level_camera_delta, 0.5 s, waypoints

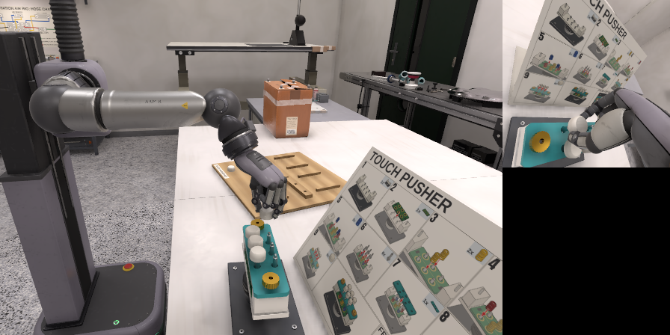R 35 305 515, 0 100 1, 81 1 -58, 12, tips 12 22 105, 12 56 105, 5 38 53, -8 36 47. Base. Camera 1220, 1 39 92, 100 -2 0

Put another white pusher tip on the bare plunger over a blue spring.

R504508486499501499488t501510498i501490497m500500500r500500500 B500500500
